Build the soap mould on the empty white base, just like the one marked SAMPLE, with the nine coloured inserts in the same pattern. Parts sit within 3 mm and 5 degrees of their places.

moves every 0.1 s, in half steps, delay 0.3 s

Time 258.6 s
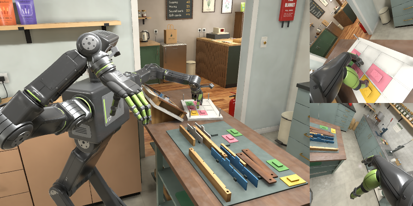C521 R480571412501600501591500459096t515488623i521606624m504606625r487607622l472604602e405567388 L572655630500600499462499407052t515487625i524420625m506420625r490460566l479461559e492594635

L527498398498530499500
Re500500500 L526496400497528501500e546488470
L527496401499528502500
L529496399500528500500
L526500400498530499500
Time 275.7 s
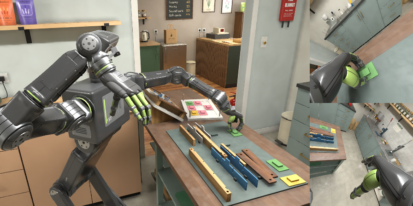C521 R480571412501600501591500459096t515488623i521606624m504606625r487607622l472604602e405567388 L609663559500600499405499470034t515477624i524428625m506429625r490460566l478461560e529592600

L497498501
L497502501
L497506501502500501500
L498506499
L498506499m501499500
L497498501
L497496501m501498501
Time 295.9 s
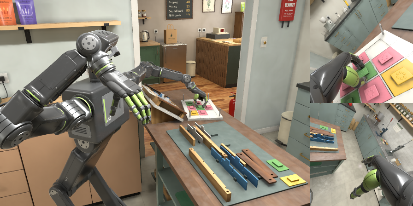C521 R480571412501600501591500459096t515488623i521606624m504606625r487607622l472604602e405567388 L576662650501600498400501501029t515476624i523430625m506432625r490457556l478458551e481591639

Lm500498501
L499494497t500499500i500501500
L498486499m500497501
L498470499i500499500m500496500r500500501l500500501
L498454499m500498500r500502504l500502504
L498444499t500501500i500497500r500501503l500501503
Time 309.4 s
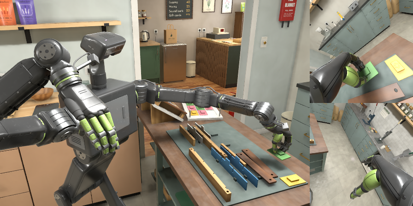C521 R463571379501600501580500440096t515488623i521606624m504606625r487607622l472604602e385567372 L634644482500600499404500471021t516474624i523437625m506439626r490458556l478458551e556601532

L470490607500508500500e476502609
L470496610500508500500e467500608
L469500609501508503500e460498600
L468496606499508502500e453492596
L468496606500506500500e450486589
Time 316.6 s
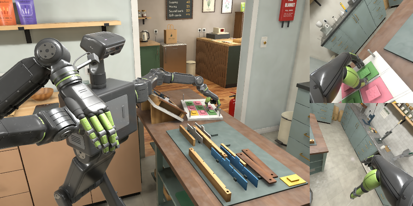C521 R463571379501600501580500440096t515488623i521606624m504606625r487607622l472604602e385567372 L592658628500600498400500502037t515479624i524426626m506428625r490459564l478461559e498594607

L499462497
L499480497
hold
L499496497
hold
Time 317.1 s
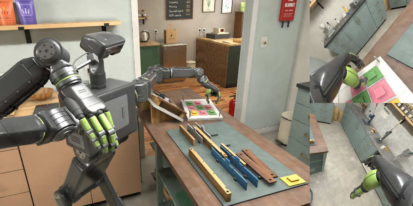C521 R463571379501600501580500440096t515488623i521606624m504606625r487607622l472604602e385567372 L592645628500600498400500502036t515479624i524428625m506428626r490460566l479461559e497591607

hold
hold
L507510497
L515524496
L525538495
L528548497
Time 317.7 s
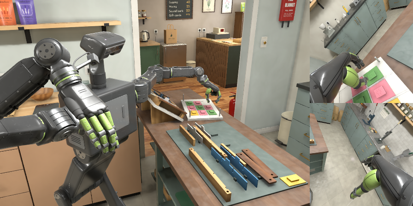C521 R463571379501600501580500440096t515488623i521606624m504606625r487607622l472604602e385567372 L592646628500600498400500502036t515479624i524428625m506428626r490460566l479461559e498591607

L521546494
L508534496
L501516498
hold
hold
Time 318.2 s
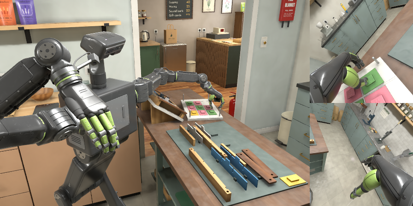C521 R464571379501600501580500440096t515488623i521606624m504606625r487607622l472604602e385567372 L598658627500600498400500502036t515479624i524428625m506428626r490460566l479461559e505595605

hold
hold
L498500499
hold
L498502499
L497504498
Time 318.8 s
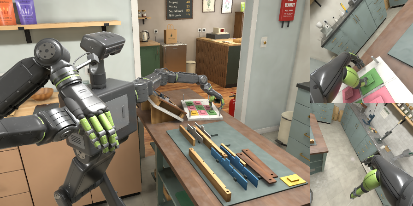C521 R463571379501600501580500440096t515488623i521606624m504606625r487607622l472604602e385567372 L598659628500600498400500502036t515479624i524428625m506428626r490460566l479461559e505595605

L499504497
L498498499
hold
hold
L499498497
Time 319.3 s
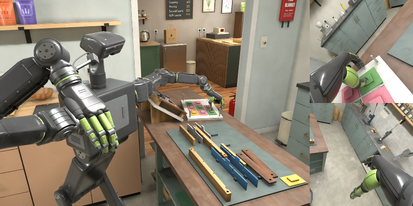C521 R463571379501600501580500440096t515488623i521606624m504606625r487607622l472604602e385567372 L598659628500600498400500502036t515479624i524428625m506428626r490460566l479461559e506595605

hold
Lt500499501
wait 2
L500498500
hold
L499500502
L498498503t500499499
L499498504
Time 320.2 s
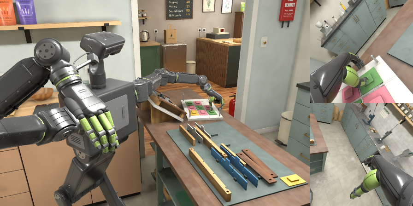C521 R463571379501600501580500440096t515488623i521606624m504606625r487607622l472604602e385567372 L598659628500600498400500502036t515479625i524428625m506428626r490460566l479461559e506595605

L501500503
L499498502t500501500
hold
L498498499
hold
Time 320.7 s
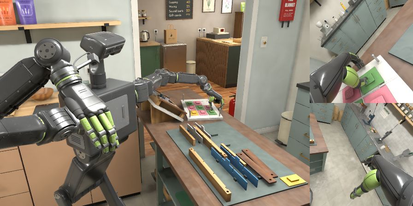C521 R463571379501600501580500440096t515488623i521606624m504606625r487607622l472604602e385567372 L598659629500600498400500502035t515478624i524428625m506428626r490460566l479461559e506596604

hold
L498486499
L498470499t499501500
L499448497
L499434497
L498442499
L499460497
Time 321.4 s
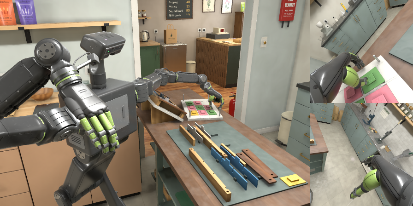C521 R463571379501600501580500440096t515488623i521606624m504606625r487607622l472604602e385567372 L598655629500600498400500502036t515479624i524428625m506428626r490460566l479461559e505594605

L499480497
hold
hold
hold
hold
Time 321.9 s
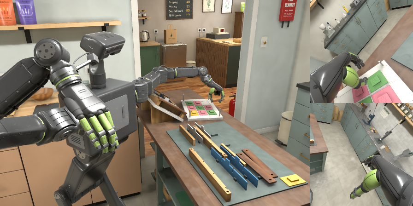C521 R463571379501600501580500440096t515488623i521606624m504606625r487607622l472604602e385567372 L598645629500600498400500502036t515479624i524428625m506428626r490460566l479461559e504592605

hold
L499506487
L499518476
L502530465
L502540458
L500546467
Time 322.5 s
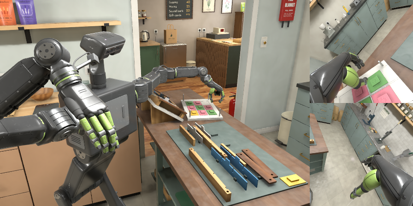C521 R463571379501600501580500440096t515488623i521606624m504606625r487607622l472604602e385567372 L598647627500600498400500502036t515479624i524428625m506428626r490460566l479461559e503592606

L499548480
L499538490
L501524496
L498510499
hold
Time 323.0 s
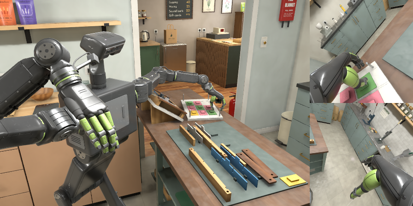C521 R463571379501600501580500440096t515488623i521606624m504606625r487607622l472604602e385567372 L598658620500600498400500502036t515479624i524428625m506428626r490460566l479461559e503593605

hold
hold
hold
hold
L500498500
L499498502
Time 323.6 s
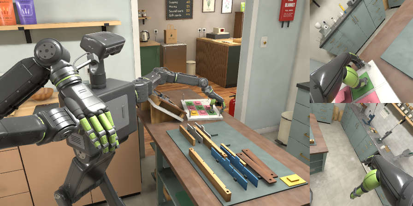C521 R463571379501600501580500440096t515488623i521606624m504606625r487607622l472604602e385567372 L598661620500600498400500502036t515479624i524428625m506428626r490460566l479461559e504594605

L499498504
L499498504
L499496502
L499496502
hold
L497498501
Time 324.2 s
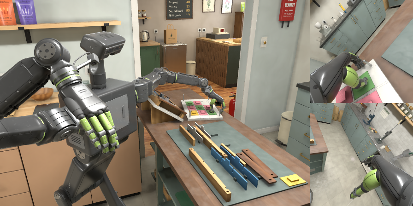C521 R463571379501600501580500440096t515488623i521606624m504606625r487607622l472604602e385567372 L599661621500600498400500502036t515479624i524428625m506428626r490460566l479461559e504594605

hold
hold
hold
L501482496
L501466496
L498444496
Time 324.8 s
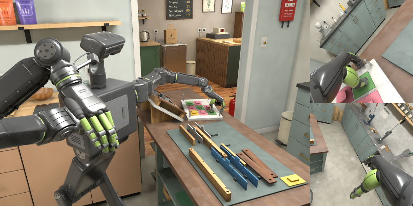C521 R463571379501600501580500440096t515488623i521606624m504606625r487607622l472604602e385567372 L598661622500600498400500502036t515479624i524428625m506428626r490460566l479461559e504594605

L498428496
L498438499
L499458497
L499478497
hold
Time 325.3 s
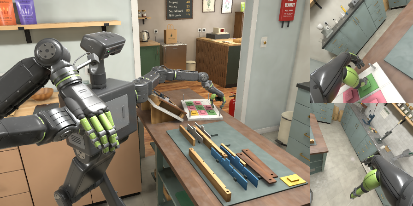C521 R463571379501600501580500440096t515488623i521606624m504606625r487607622l472604602e385567372 L598648621500600498400500502036t515479624i524428625m506428626r490460566l479461559e502591606

hold
hold
hold
hold
B501500499
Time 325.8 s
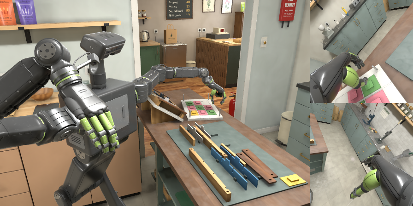C521 R463571379501600501580500440096t515488623i521606624m504606625r487607622l472604602e385567372 L598645621500600498400500502036t515479624i524428625m506428626r490460566l479461559e502590606

B507496492
B519488480
B532480468
B542474458
B546470453
B546470454
B540474459
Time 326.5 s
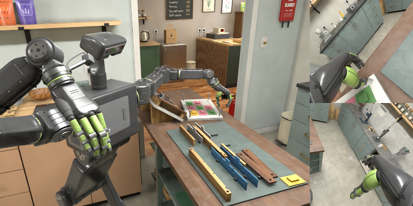C521 R458571364501600500574499433096t515488623i521606624m504606625r487607622l472604602e379567364 L614645593500600498401501511036t515479624i524428625m506428626r490460566l479461559e517590586

B531481468
B518489481
hold
hold
hold
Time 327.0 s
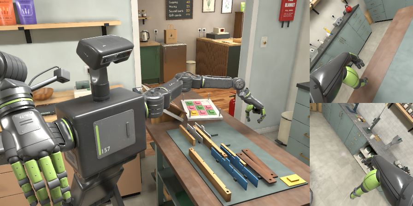C521 R448572339501600501565500424096t515488623i521606624m504606625r487607622l472604602e369567351 L633644545500600499403500524036t515479624i524428625m506428626r490460566l479461559e536590553

hold
hold
hold
hold
hold
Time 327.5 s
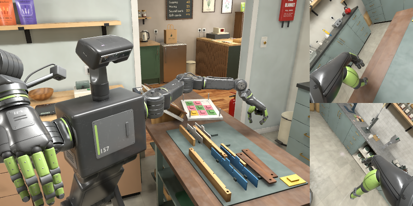C521 R448571341501600500564499423096t515488623i521606624m504606625r487607622l472604602e370567351 L634645547500600498403500524036t515479624i524428625m506428626r490460566l479461559e536590553

hold
hold
L499488490500502500500
L498480477500506500500
L500478452500516500500
